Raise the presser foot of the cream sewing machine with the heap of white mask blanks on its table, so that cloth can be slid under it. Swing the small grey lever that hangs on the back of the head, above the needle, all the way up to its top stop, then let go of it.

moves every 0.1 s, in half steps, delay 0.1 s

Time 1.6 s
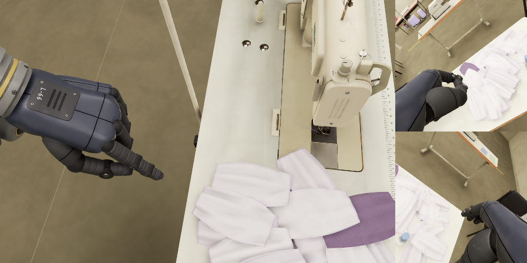C563 R481594202500600500599500483096t515488623i521606624m504606625r487607622l472604602e401597211 L459589286500600500401500517000t533420594i528392623m505461569r490462560l478463557e400602317

L502510507501498496500t500501500i501497498m500499496e480512496
L512528522501494490500t500501500i501497498e449524489
L522546538501492482500i501497498e428542477
L532560549501490475500i500496497e422558461
L539568553501488473500i500496497e435570444
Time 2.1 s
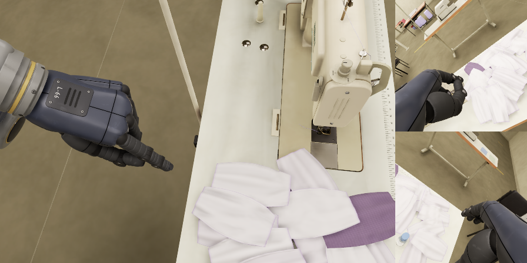C563 R481594202500600500599500483096t515488623i521606624m504606625r487607622l472604602e401597211 L464597292509600500401509512000t533422594i529394624m505460564r490462559l478463554e387610312

L543570554503486474500i500496497
L545568553503486474500i501496497
L547568553501488473500i501496497
L548568551501488473500i501496497
L550568552503486474500i500496497
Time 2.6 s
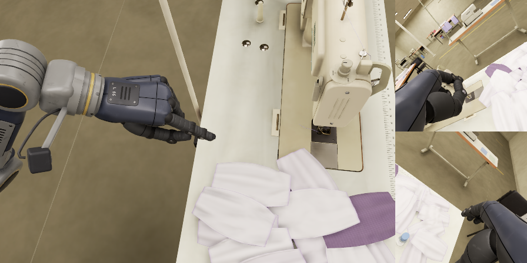C563 R481594202500600500599500483096t515488623i521606624m504606625r487607622l472604602e401597211 L477616307532595504405532501000t533422594i528394624m505460564r490462559l478463554e381629292

L552566552503486474500i500496497e514546431
L552566550503488474500i500496497e519536441
L555566549503488476500i501496497e518524457
L557566548501488475500i501496497
L560564546501488475500i501496497
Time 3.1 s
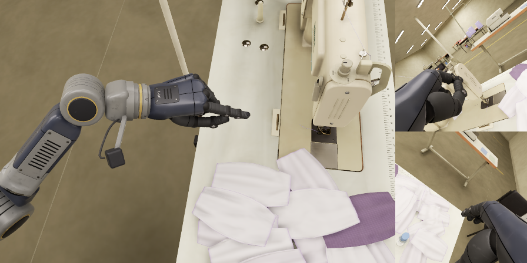C563 R481594202500600500599500483096t515488623i521606624m504606625r487607622l472604602e401597211 L493634322552585510416553491000t533422594i528394624m505460564r490462559l478463554e385637280

L559564548503488476500i500497497
L560560546503488476500
L556556543502488478500i500503500e540498512
L551550540502488480500i500498499
L543542531501490484500
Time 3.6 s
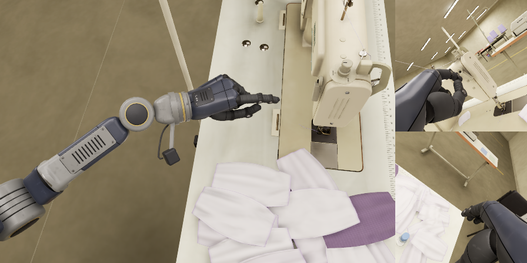C563 R481594202500600500599500483096t515488623i521606624m504606625r487607622l472604602e401597211 L510650335567572517430569484000t533422594i528393622m505460564r490462559l478463554e393636282

R497498497 L531528521501494488500e544496500
L516512511502496492500e522496502
Le508500500
hold
hold
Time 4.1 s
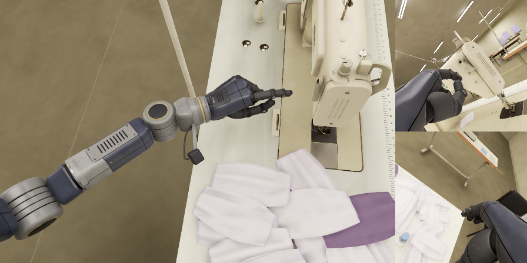C563 R481594202500600500599500483096t515488623i521606624m504606625r487607622l472604602e401597211 L516656339571567521436574482000t533422594i528390621m505460564r490462559l478463554e399636282

hold
hold
L497494497
hold
L497496497
hold
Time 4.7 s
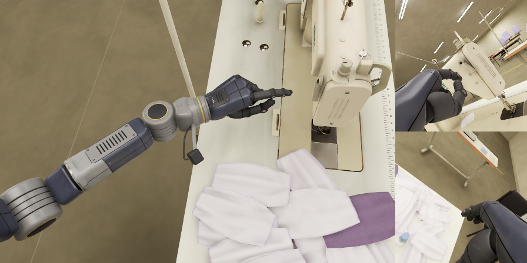C563 R481594202500600500599500483096t515488623i521606624m504606625r487607622l472604602e401597211 L516655339572567521436575482000t533422594i528390621m505460564r490462559l478463554e399636282

hold
L513500498
L528502498498502499500e521486523
L537502502e527480531
L537500509e534480526
L535500508e536482521
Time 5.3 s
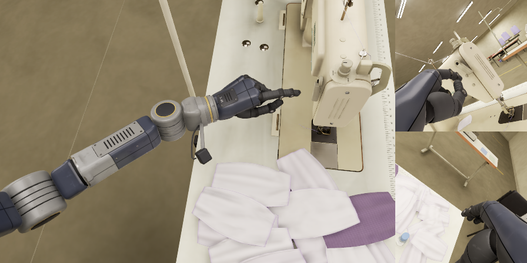C563 R481594202500600500599500483096t515488623i521606624m504606625r487607622l472604602e401597211 L522656339572567520436574482000t533422594i528390621m505460564r490462559l478463554e404633287

L529498508e532484518
L522496504e523486515
L515494500e514490510
L505494491e503496503
L499492483
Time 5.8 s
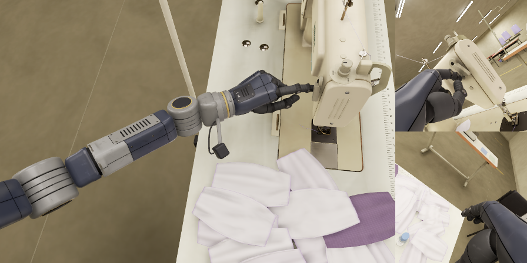C563 R481594202500600500599500483096t515488623i521606624m504606625r487607622l472604602e401597211 L529656341572567520436574482000t533422594i528390621m505460564r490462559l478463554e409630290

L495492480
L496492476i502499500
L495490474
L495486476
L496482476i504498499
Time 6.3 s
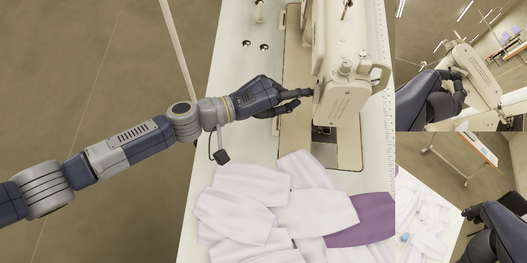C563 R481594202500600500599500483096t515488623i521606624m504606625r487607622l472604602e401597211 L528655337572567520436574481000t533422594i527391622m505460564r490462559l478463554e406632289

L498480479i504498499
L497480480
L496480484i504497498
L498480487
L499482489
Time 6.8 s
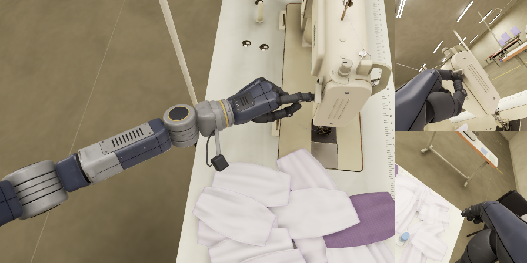C563 R481594202500600500599500483096t515488623i521606624m504606625r487607622l472604602e401597211 L528652333571567520436574481000t533422594i528394623m505460564r490462559l478463554e403631290

L498488493i501496498
L499490496500500500500
L499490498i501493498
Li501492497
Li501491497
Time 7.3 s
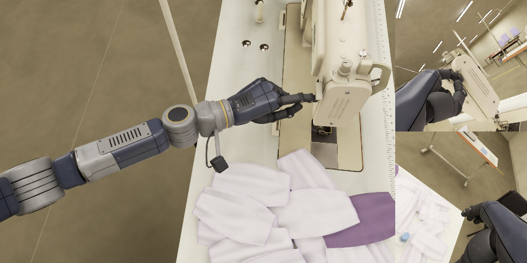C563 R481594202500600500599500483096t515488623i521606624m504606625r487607622l472604602e401597211 L528650332571567520435574481000t533422594i529395623m505460564r490462559l478463554e402630291

L499492498
L499494498i500490496
L494500498i500490496
L488508499i500489496
L470506496i501491496
L451498488
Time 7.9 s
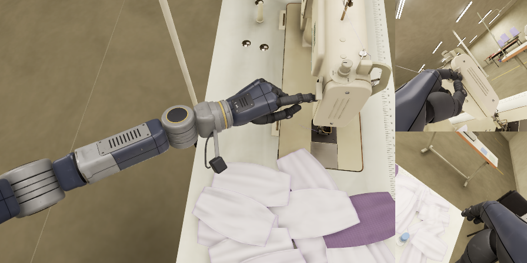C563 R481594202500600500599500483096t515488623i521606624m504606625r487607622l472604602e401597211 L526652332571567520436574481000t533422594i529386620m505460564r490462559l478463554e400632289

L431494480i500503501
L415494476i499506503
L412492473i499506503
L418492472
L433494479e435492486
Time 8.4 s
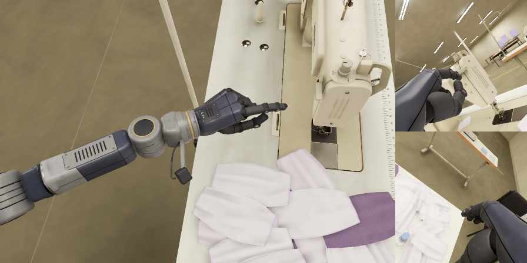C563 R481594202500600500599500483096t515488623i521606624m504606625r487607622l472604602e401597211 L506650326572567520436574481000t533422594i529389621m505460564r490462559l478463554e378633284

L451498484i500501500e453492491
L472500490
hold
hold
L498498499
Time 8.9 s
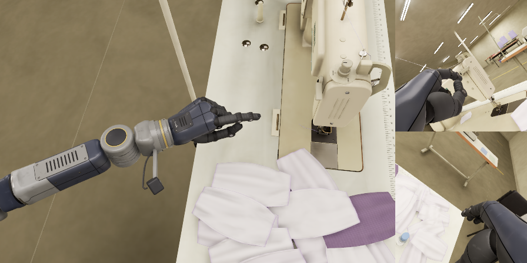C563 R481594202500600500599500483096t515488623i521606624m504606625r487607622l472604602e401597211 L498650323572567520436574481000t533422594i529390621m505460564r490462559l478463554e372632282

hold
hold
hold
hold
hold
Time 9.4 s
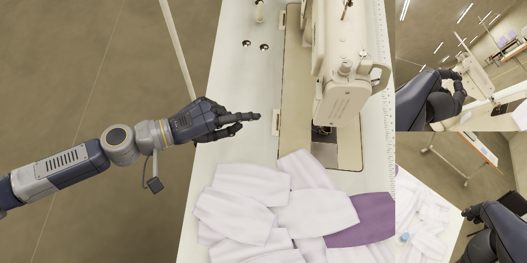C563 R481594202500600500599500483096t515488623i521606624m504606625r487607622l472604602e401597211 L498650324571567520436574481000t533422594i529390621m505460564r490462559l478463554e372632283

hold
hold
hold
hold
hold
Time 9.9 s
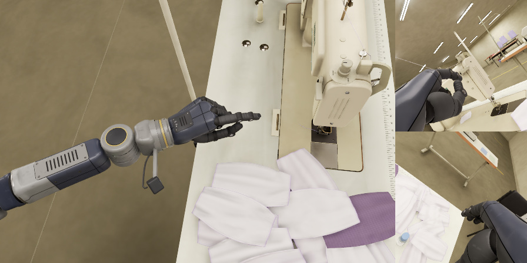C563 R481594202500600500599500483096t515488623i521606624m504606625r487607622l472604602e401597211 L498650324571567520436574481000t533422594i529390621m505460564r490462559l478463554e372632283

done
